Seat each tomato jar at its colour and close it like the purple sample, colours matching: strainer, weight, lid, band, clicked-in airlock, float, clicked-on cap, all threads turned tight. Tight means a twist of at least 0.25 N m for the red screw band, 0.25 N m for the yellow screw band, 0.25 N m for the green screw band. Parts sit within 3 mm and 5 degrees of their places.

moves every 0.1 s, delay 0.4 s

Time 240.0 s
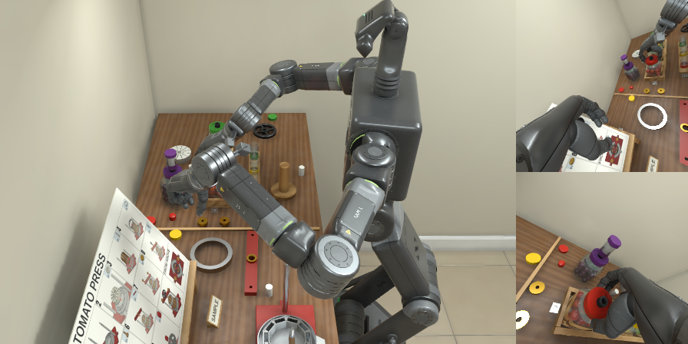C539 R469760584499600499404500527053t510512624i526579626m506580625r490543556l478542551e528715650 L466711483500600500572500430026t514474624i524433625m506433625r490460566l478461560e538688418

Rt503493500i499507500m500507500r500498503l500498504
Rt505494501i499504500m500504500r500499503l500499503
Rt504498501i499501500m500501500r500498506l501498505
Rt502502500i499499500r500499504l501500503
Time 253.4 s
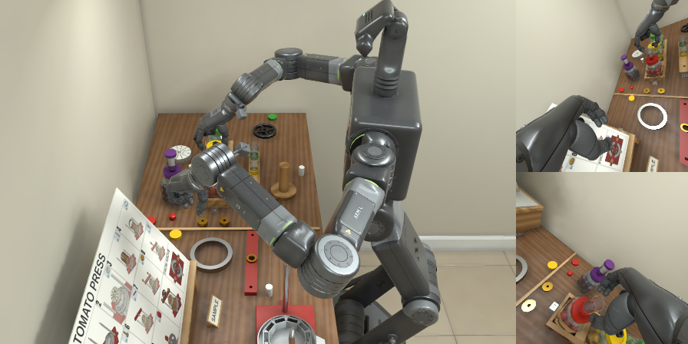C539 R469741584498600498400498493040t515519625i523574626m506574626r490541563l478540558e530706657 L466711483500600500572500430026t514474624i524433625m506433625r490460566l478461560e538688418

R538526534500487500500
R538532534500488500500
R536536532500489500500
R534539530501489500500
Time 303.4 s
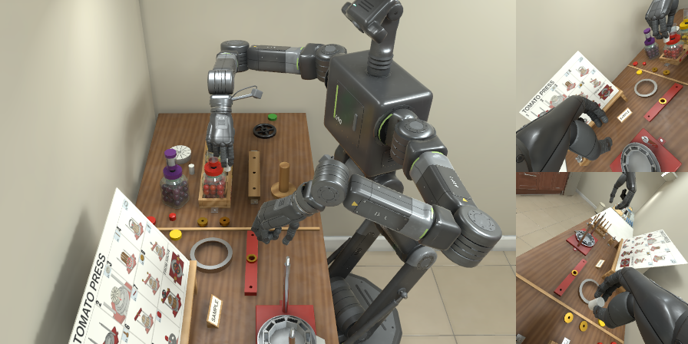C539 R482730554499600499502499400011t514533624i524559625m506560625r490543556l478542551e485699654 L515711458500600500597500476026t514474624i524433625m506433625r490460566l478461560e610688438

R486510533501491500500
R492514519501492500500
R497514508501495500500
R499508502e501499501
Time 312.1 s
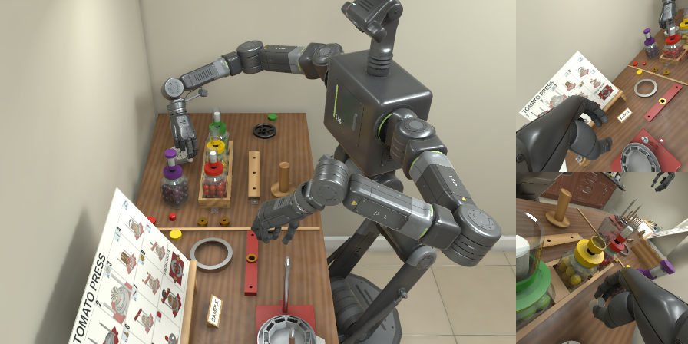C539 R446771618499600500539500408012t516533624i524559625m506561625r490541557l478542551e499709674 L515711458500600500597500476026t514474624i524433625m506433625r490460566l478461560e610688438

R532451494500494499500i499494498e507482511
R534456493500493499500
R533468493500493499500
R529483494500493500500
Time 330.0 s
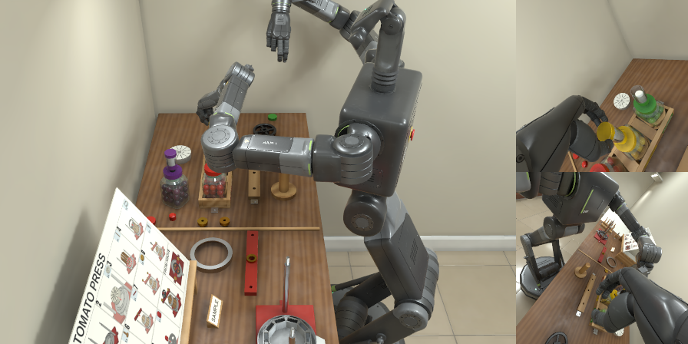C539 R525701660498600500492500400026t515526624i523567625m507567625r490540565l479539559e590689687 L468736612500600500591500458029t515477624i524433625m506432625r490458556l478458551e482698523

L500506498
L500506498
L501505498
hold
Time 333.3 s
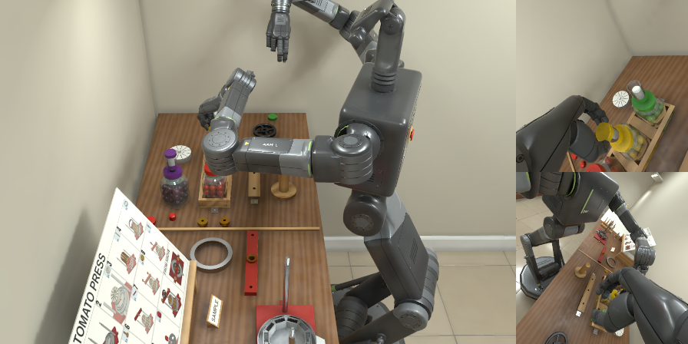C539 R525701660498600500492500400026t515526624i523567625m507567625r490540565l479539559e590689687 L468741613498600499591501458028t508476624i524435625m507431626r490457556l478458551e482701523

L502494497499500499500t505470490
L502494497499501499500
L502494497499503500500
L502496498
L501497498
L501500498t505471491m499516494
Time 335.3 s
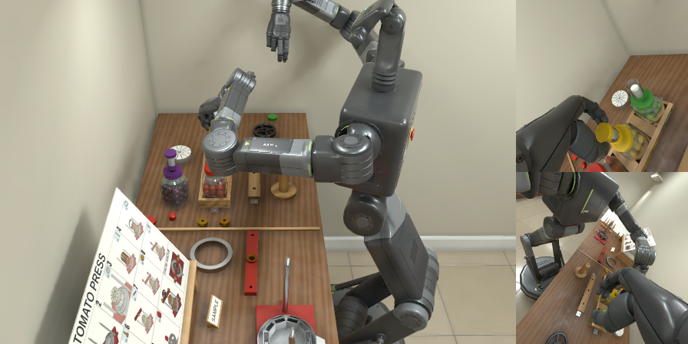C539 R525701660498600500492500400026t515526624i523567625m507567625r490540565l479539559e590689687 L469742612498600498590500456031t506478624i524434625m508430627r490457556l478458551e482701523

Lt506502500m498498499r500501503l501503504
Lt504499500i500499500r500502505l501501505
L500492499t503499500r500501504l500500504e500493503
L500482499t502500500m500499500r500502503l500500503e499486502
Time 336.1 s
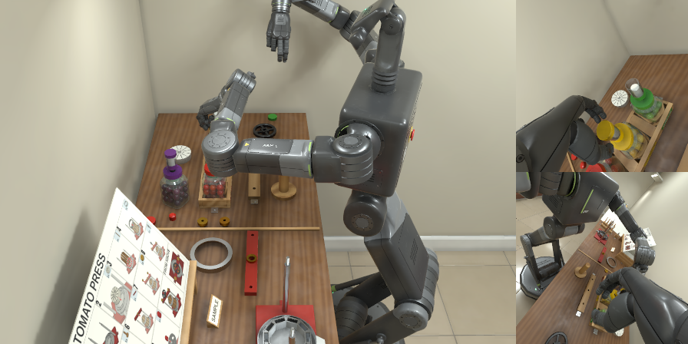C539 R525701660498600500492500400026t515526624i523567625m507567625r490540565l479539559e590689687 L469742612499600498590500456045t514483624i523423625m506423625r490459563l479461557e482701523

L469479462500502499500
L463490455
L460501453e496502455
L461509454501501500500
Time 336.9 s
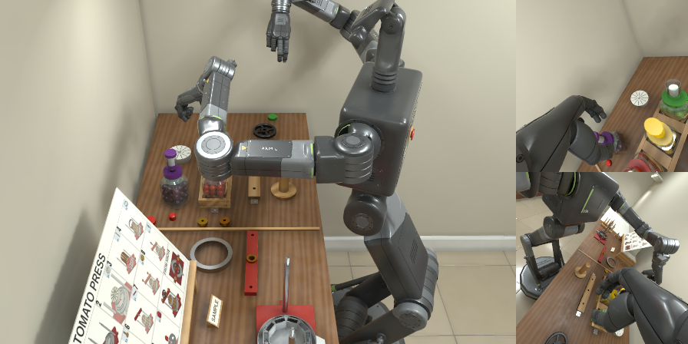C539 R525701659498600500492500400026t515526624i523567625m507567625r490540565l479539559e590689687 L453724594499600498589500454047t514484624i523422625m507422625r490460566l479461560e479692506

L466533460501501500500e507514472
L468536461e507513476
L470540464500501500500e508514479
L473544467500501500500e508517484
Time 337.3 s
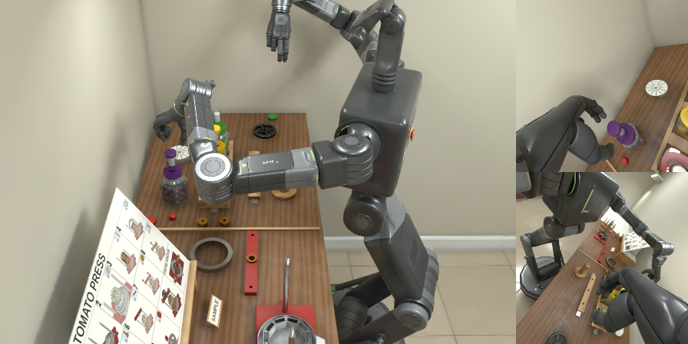C539 R525701660498600500492500400026t515526624i523567625m507567625r490540565l479539559e591689687 L440730580500600499588500453047t514484624i523422625m507422625r490460566l479461560e480697490

L478548473e507519490
L483552479501501501500e507521494
L490556486e506523500
L496557493
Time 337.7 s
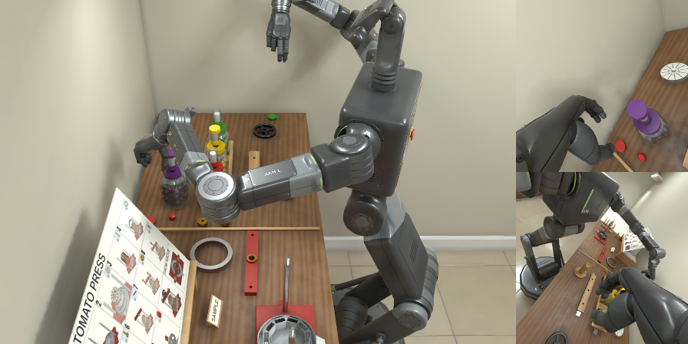C539 R525701660498600500492500400026t515526624i523567625m507567625r490540565l479539559e591688687 L425746563500600499588500452047t514484624i523422625m507422625r490460566l479461560e482703480

L500551498500500500500
L501541500
L501526500
L501513500
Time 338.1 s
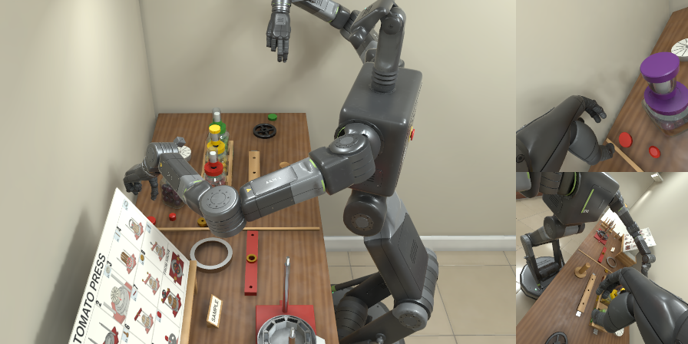C539 R525701659498600500492500400026t515526624i523567625m507567625r490540565l479539559e591688687 L418766554500600500587500451047t514484624i523422625m507422625r490460566l479461560e485711478

hold
hold
hold
hold
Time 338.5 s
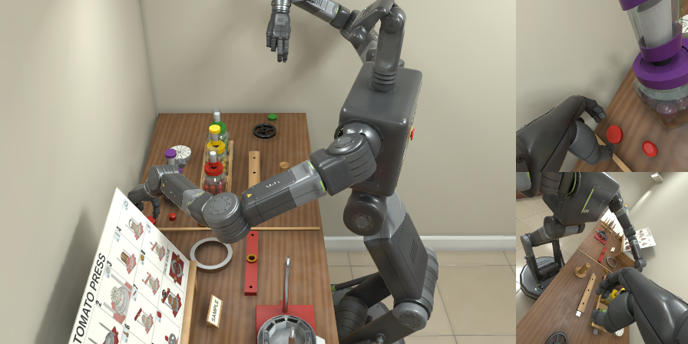C539 R525701660498600500492500400026t515526624i523567625m507567625r490540565l479539559e591688687 L418783554500600500587500451047t514484624i523422625m507422625r490460566l479461560e487718481

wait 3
L503504499
L504510500
L504514500
L502513500
L501510499
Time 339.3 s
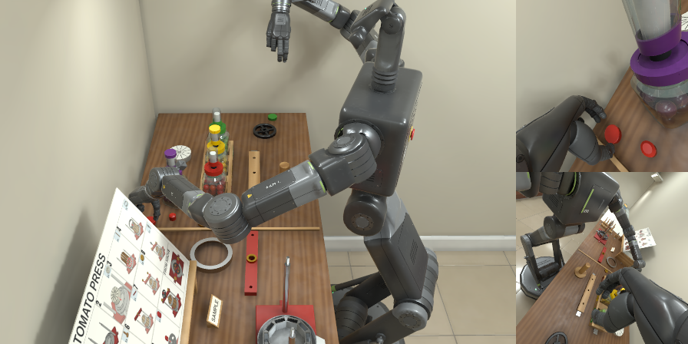C539 R525701660498600500492500400026t515526624i523567625m507567625r490540565l479539559e591688687 L418784554500600500587500451047t514484624i523422625m507422625r490460566l479461560e487719481

L501507499
L500503499
hold
hold
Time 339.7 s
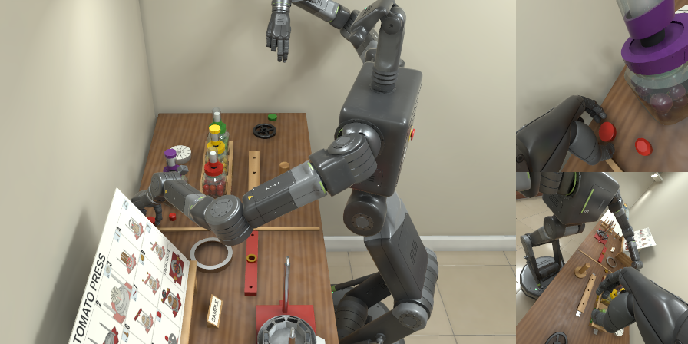C539 R525701660498600500492500400026t515526624i523567625m507567625r490540565l479539559e591688687 L419789554500600500587500451047t514484624i523422625m507422625r490460566l479461560e487721482

hold
Lt501497500i500503500m500503500
L501499499t501495500i500505500m500505500
hold
L501499499t500496500i500505500m500505500
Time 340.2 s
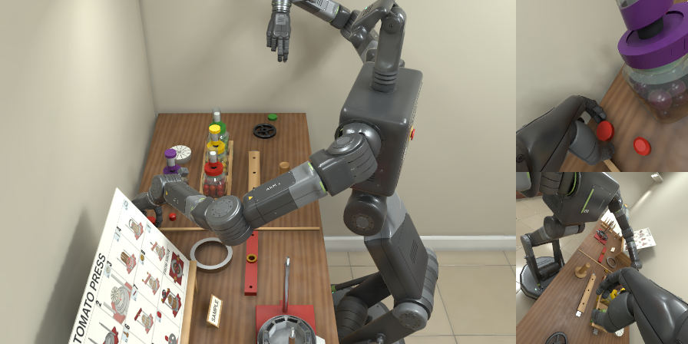C539 R525701660498600500492500400026t515526624i523567625m507567625r490540565l479539559e591688687 L419791554500600500587500451047t514484624i523422625m507423625r490460566l479461560e488722483

Lt500496500i500505500m500505500
Li500505500m500505500
Lt500499500i500505500m500502500
Lt500501500i500505500m500499500
Lt500496499i500502499m500502499
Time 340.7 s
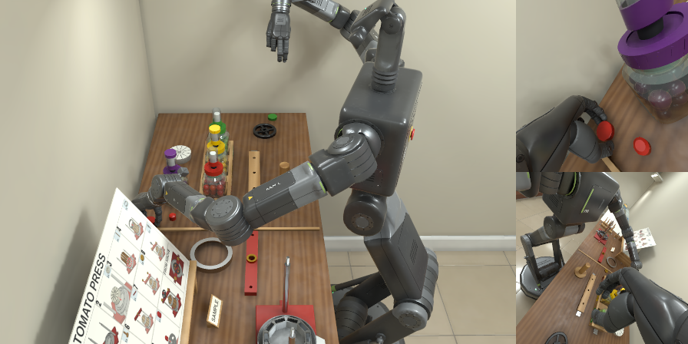C539 R525701660498600500492500400026t515526624i523567625m507567625r490540565l479539559e591688687 L419791554500600500587500451037t515480624i523427625m507428625r490460566l479461560e488722482

L500494499t501486498i499505499m500507498r500500498l500500498
L499485499t502478495i499508498m499510497r500500497l500500497
L499470499500501500500t502476494i499511497m499511496
L503458500500502500500i499513497m499513496r500500497l501500497e495481490
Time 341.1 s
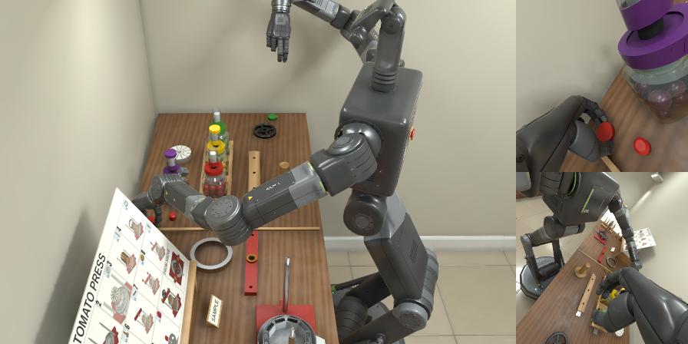C539 R525701660498600500492500400026t515526624i523567625m507567625r490540565l479539559e591688687 L419791554500600500587500451033t515479624i524431626m507431626r490460566l479461560e488722482

L508449503500503500500r500500497e494476488
L514447506500503500500m500512496l501499498e495476489
L519447510500503500500r500500497l500500498
L523448513500503500500
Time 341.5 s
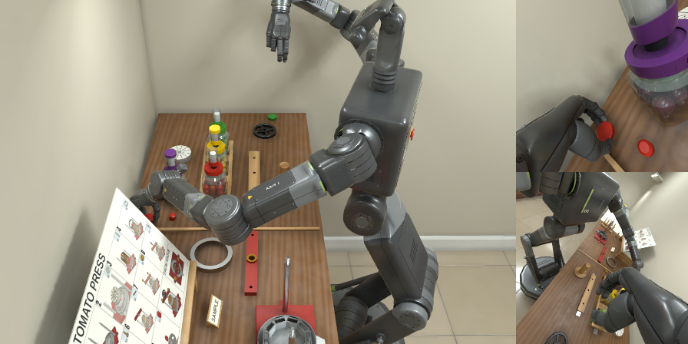C539 R525701660498600500492500400026t515526624i523567625m507567625r490540565l479539559e591688687 L418786554500600500587500450030t516476624i524432626m506432625r490460564l479461557e487720481

L527452515500503499500t501476493r500500497l500500498
L530453517
L532454518500502500500
L534457518500503500500r499499499l500499499e495482505
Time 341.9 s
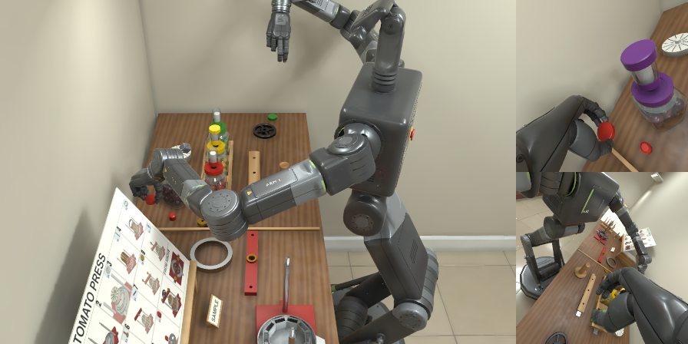C539 R525701660498600500492500400026t515526624i523567625m507567625r490540565l479539559e591688687 L422768556500600500585500448029t516477624i524433626m506433625r491460561l479460555e485711477

L536459520500503500500e494482509
L538462521500503499500e494483511
L541466523500503499500r500499499l500499499
L543470523500503500500
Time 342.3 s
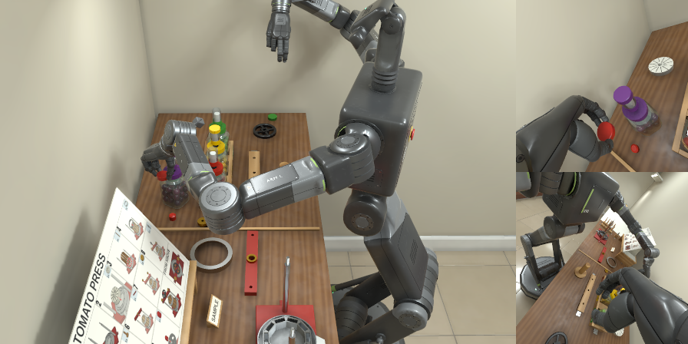C539 R525701660498600500492500400026t515526624i523567625m507567625r490540565l479539559e591688687 L432750562500600500583500445029t515477624i524433626m506433625r491460558l479460553e484705476

L543479524500504500500
L542488523500504500500t502477493r500499499
L536500519500504499500
L528512515500504499500
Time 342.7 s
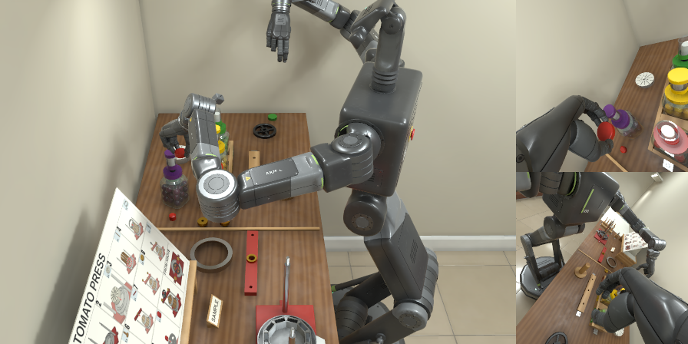C539 R525701660498600500492500400026t515526624i523567625m507567625r490540565l479539559e591688687 L446734570500600500581500442029t515477624i524433626m506433625r490459557l479459552e482698480

L518521509500503499500
L509522504500503500500e501510502
L504516500e501507499
L501508498e500501498
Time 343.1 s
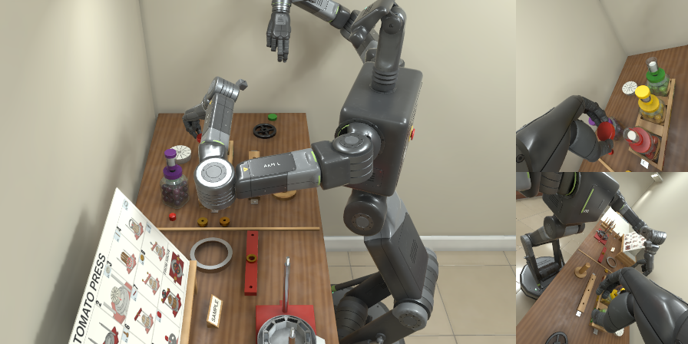C539 R525701660498600500492500400026t515526624i523567625m507567625r490540565l479539559e591688687 L464728581499600500578500437029t515477624i524433626m506433625r490458556l478459551e480697488

Le500501499
hold
hold
L500499499
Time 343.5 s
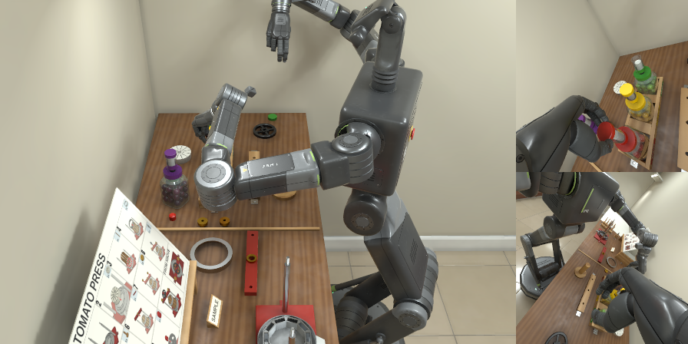C539 R525701660498600500492500400026t515526624i523567625m507567625r490540565l479539559e591688687 L469735584500600499575500434029t515477624i524433626m506433625r490458556l478459551e480700489

hold
hold
L501502499
L501504500
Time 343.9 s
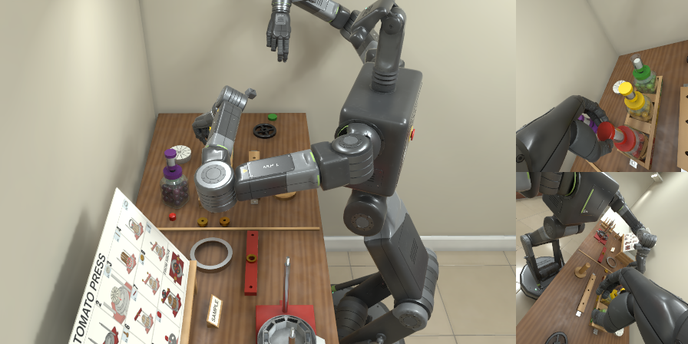C539 R525701660498600500492500400026t515526624i523567625m507567625r490540565l479539559e591689687 L469736584500600500575500434029t515477624i524433626m506433625r490458556l478459551e480700489

L501507500
L500507499
L500508498
L500507498
L501506498i497512496r500499500
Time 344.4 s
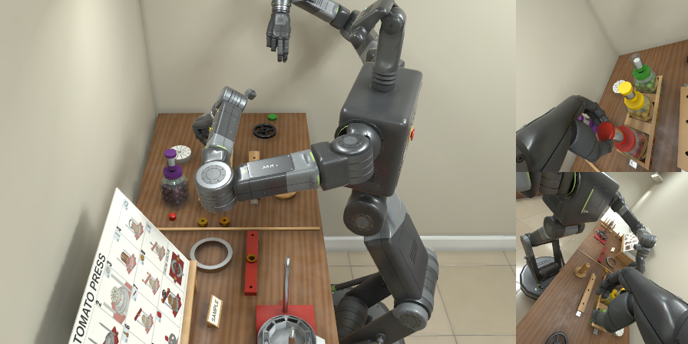C539 R525701660498600500492500400026t515526624i523567625m507567625r490540565l479539559e591689687 L469737584500600499575500434029t515477624i524433626m506433625r490458556l478459551e480701489

L501507498
L500507498
hold
L501505498
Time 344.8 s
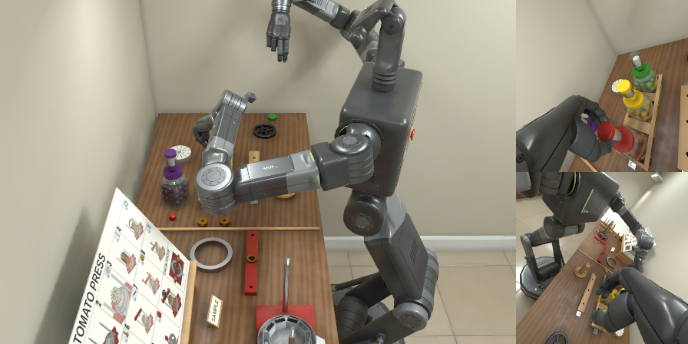C539 R525701660498600500492500400026t515526624i523567625m507567625r490540565l479539559e591689687 L468740584500600500575500434029t515477624i524433626m506433625r490458556l478459551e480702489

hold
hold
L501502498
L501498498
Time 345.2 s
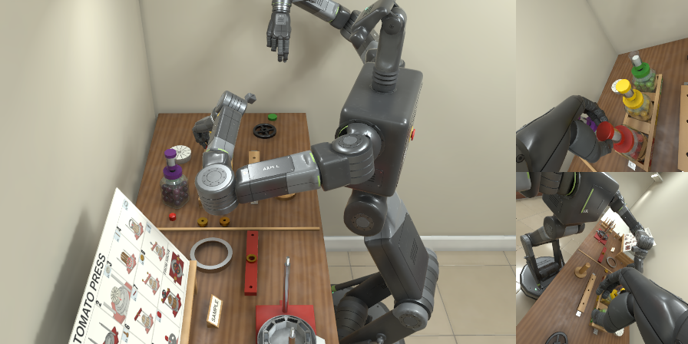C539 R525701660498600500492500400026t515526624i523567625m507567625r490540565l479539559e590689687 L468740584500600500575500434029t515477624i523433625m506433625r490457556l478459551e481703489

L501492498
L501487498
L501488498
hold
hold
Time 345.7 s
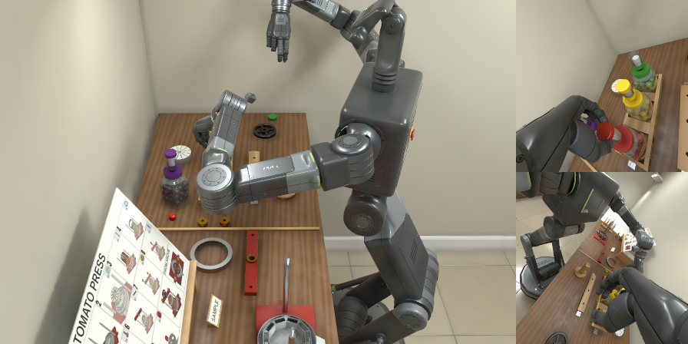C539 R525701660498600500492500400026t515526624i523567625m507567625r490540565l479539559e590689687 L468740584500600499575500434029t515477624i523433625m506433625r490457556l478459551e480703489

hold
L500501498501500501500
L501503498502500502500
L501505498
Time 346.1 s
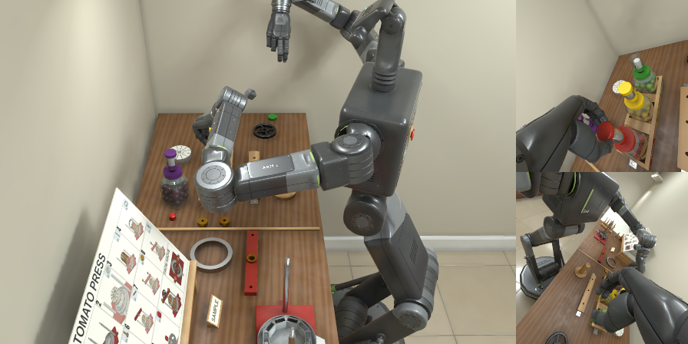C539 R525701660498600500492500400026t515526624i523567625m507567625r490540565l479539559e591689687 L469737584500600499575500434029t515477624i523433625m506433625r490457556l478459551e480701489

L501506498501500501500
L500507498500500501500
L501507498
L501506499
L501505499
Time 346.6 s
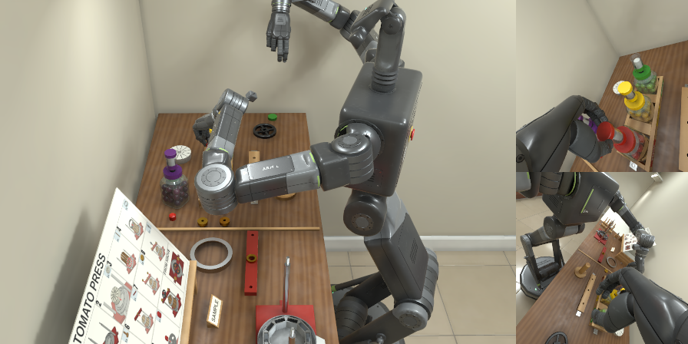C539 R525701660498600500492500400026t515526624i523567625m507567625r490540565l479539559e591689687 L469738584498600501575502434029t515477624i523433625m506433625r490457556l478459551e481702488

L500503499
hold
hold
L500501498t504464487i498518494m500517493
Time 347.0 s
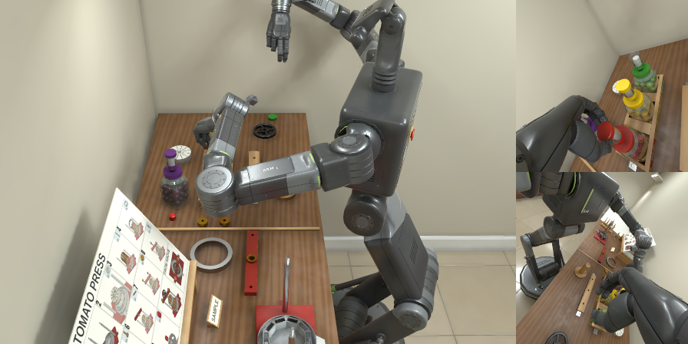C539 R525701660498600500492500400026t515526624i523567625m507567625r490540565l479539559e591689687 L469741584497600501575503434029t515477624i523433625m506433625r490457556l478459551e481704488

L500502498t506450476i497526490m499524488
L501503498t506449474i497526489m499525487
L501504498t506449473i497527489
L500506497t506449473m502524488
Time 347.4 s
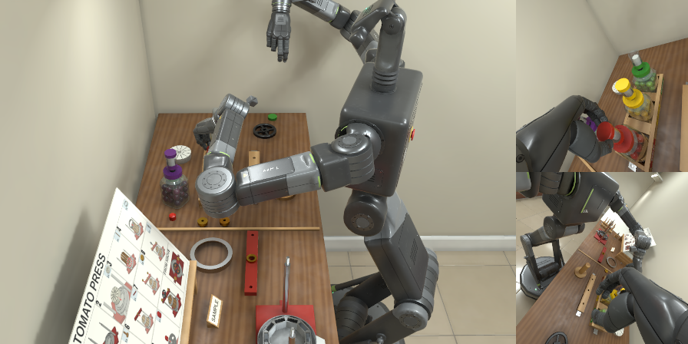C539 R525701660498600500492500400026t515526624i523567625m507567625r490540565l479539559e590689687 L469742584497600501575503434029t515477624i523433625m506433625r490457556l478459551e481704488

L500508497
L501510497
L503512498t501448473m496523490
L503514498
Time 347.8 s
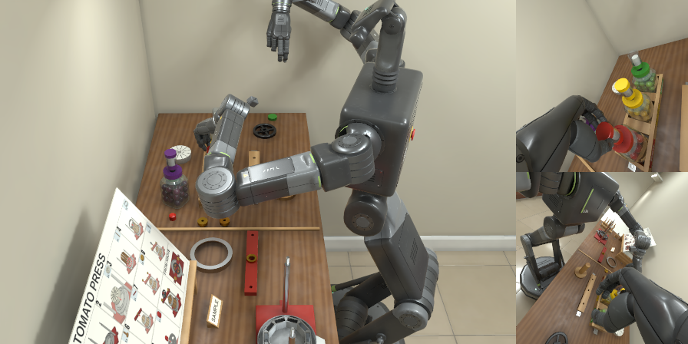C539 R525701660498600500492500400026t515526624i523567625m507567625r490540565l479539559e590689687 L469742584497600501575503434027t516476624i520433625m500435624r490457556l478459551e481705488

L503516497t504448472m497524488
L501517496
L501517496
L501517496
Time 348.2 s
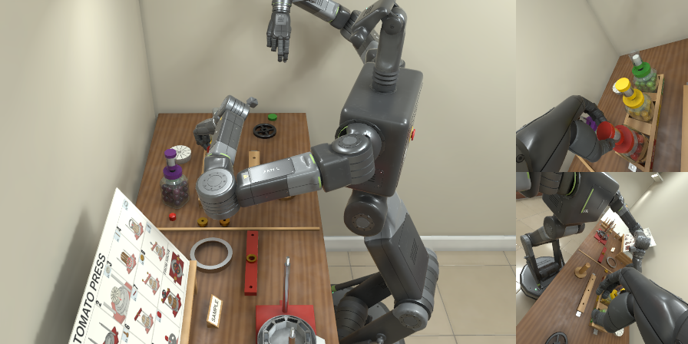C539 R525701659498600500492500400026t515526624i523567625m507567625r490540565l479539559e590689687 L469742584497600502575504434028t517477624i519433625m506435624r490457556l478459551e481705488

hold
hold
L500507498t503455479i502525492m501521491e500499502
L499499498t501459482i503522492m502519492e499495503
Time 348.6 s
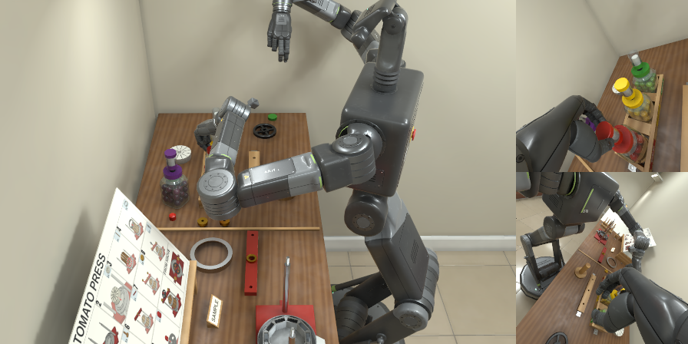C539 R525701659498600500492500400026t515526624i523567625m507567625r490540565l479539559e590689687 L469743584496600503575505434028t517476624i518433625m504434624r490457556l478459551e481706488

L499496499t500462485i502521493m502517493e499495503
L500495500t499465487i499519494m501516494e499497501
Lt499466488i497517495m499515494
Lt500467488i497516495
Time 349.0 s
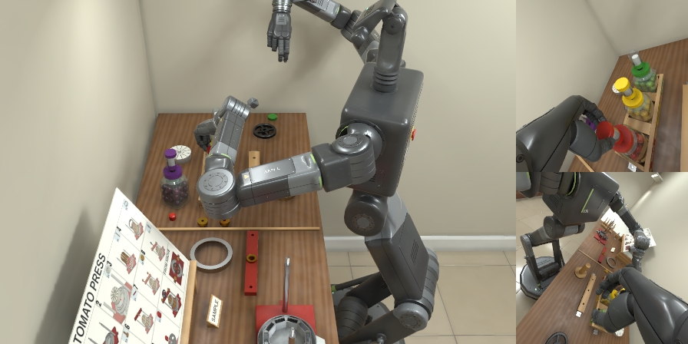C539 R525701659498600500492500400026t515526624i523567625m507567625r490540565l479539559e590688687 L469742584497600502575504434027t519476624i521432625m503435624r490457556l478459551e481705488

Lm500514494
Lt501468489i498516495m501514494
Lt501469489
L501496498i498515495
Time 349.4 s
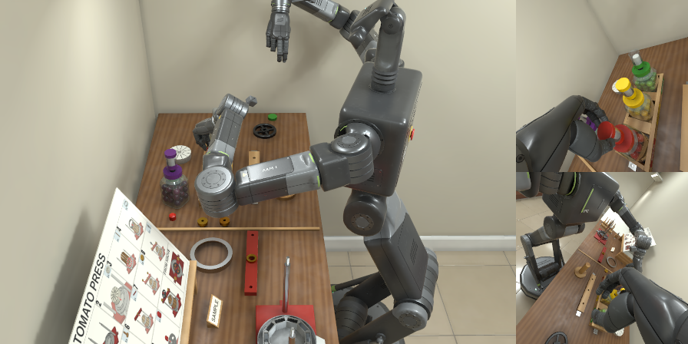C539 R524701660498600500492500400026t515526624i523567625m507567625r490540565l479539559e591688687 L468742584498600501575502434028t519477624i524433625m505435625r490457556l478459551e481704488

L502494498t501469490
L502493497499498499500
L502494497499495499500
L502496497499494499500
L502497498500496500500
L501499498t502469489m499513494
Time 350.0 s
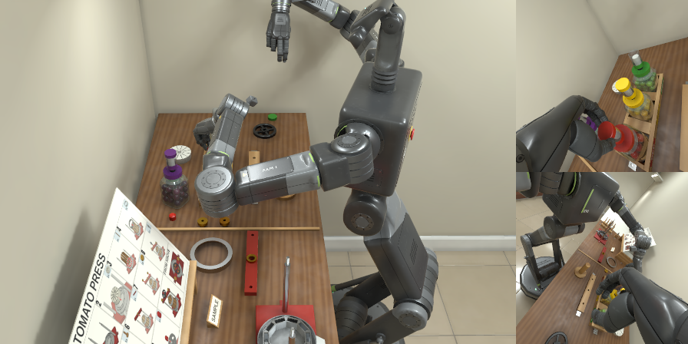C539 R525701660498600500492500400026t515526624i523567625m507567625r490540565l479539559e591688687 L469742584498600501575502434029t520477624i524433625m506434625r490457556l478459551e481704488

L501502499
L501503499
hold
L501500499
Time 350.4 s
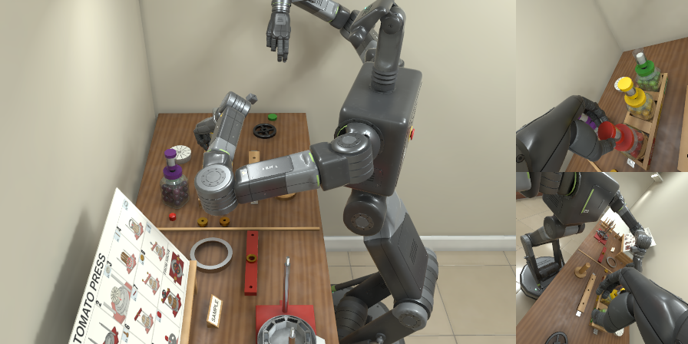C539 R525701660498600500492500400026t515526624i523567625m507567625r490540565l479539559e591688687 L469741583498600500579501439029t520477625i524433625m506434625r490457556l478459551e481703489

L501500499500500500500
hold
L501500499
Lt502470490m500513495
Lt502477494i498512497m500510497
L501500499t500492498i499504499m500503499
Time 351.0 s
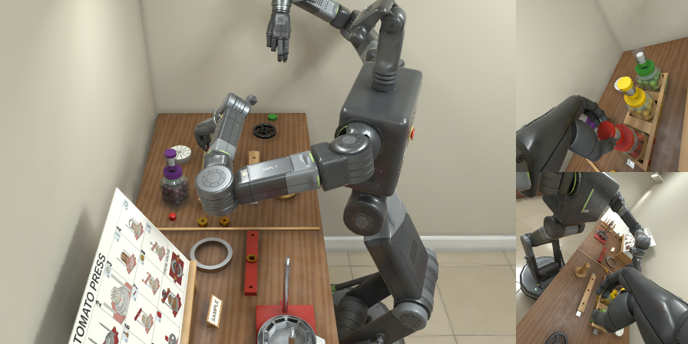C539 R525701660498600500492500400026t515526624i523567625m507567625r490540565l479539559e591688687 L469742583498600500579502439028t521477625i523433625m505435624r490457556l478459551e481704489

Lt500501500i500499500m500499500
Lt500501500m500499500
Lt500501500i500498500m500498500
Lt500502500i500498500m500498500
Lt499505500i500494500m500494500r500501501l500501501
Lt497505500i500494500m501491500r500500503l501502503
Lt496502500m501493500r500501504l501502505
Lt496500500m501497500r500503505l500501503
L500497498r500502505l500500502
L500491498r500501505l500500502
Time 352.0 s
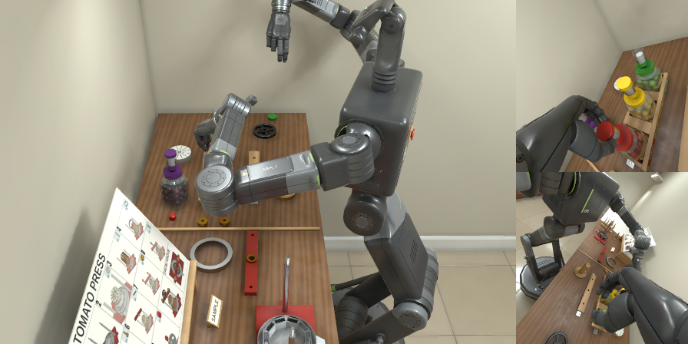C539 R525701660498600500492500400026t515526624i523567625m507567625r490540565l479539559e591688687 L469742583498600500579501439035t521480625i523429625m505431625r490457556l478459551e481704489

L500481499
L501469499l500500502
L501459499r500500501l500500502
L501454499e496474503
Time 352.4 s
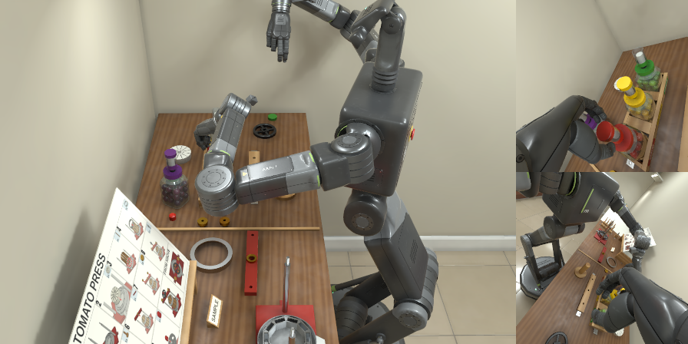C539 R525701660498600500492500400026t515526624i523567625m507567625r490540565l479539559e591688687 L469742583498600500579501439045t516483625i523424625m506423625r490460562l478461555e481704489

L501455498
L501462498l501500501
L501471499
L500484499
